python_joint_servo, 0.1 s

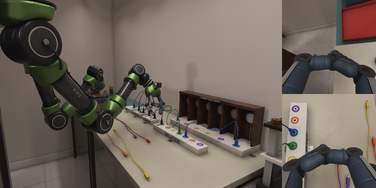R joints -28 33 94 139 100 -6, 604 -93 152, -7 -58 -81, -99 -4 11, 0, tips 0 -11 146, 12 -22 97, -12 25 146. L joints 11 6 135 148 103 -57, 407 457 176, -25 78 -57, 92 0 -40, 0, tips 0 11 146, 12 21 97, -12 -24 147. Torso joints 552. Base. Camera 83 -842 419, 48 86 -19, 87 -49 0
right.servo_j([-0.497, 0.575, 1.645, 2.425, 1.741, -0.106])
right.gripper.move(0.000)
right.move_thumb(0.000, -0.011, 0.146)
right.move_index(0.012, -0.022, 0.097)
right.move_middle(-0.012, 0.025, 0.146)
left.servo_j([0.193, 0.106, 2.356, 2.589, 1.797, -1.003])
left.gripper.move(0.000)
left.move_thumb(0.000, 0.011, 0.146)
left.move_index(0.012, 0.021, 0.097)
left.move_middle(-0.012, -0.024, 0.147)
torso.move(0.552)
base.move(0.000, 0.000, 0.000)

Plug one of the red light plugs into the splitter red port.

right.servo_j([-0.615, 0.566, 1.528, 2.435, 1.747, -0.206])
right.move_middle(-0.012, 0.024, 0.146)
left.move_index(0.012, 0.022, 0.098)
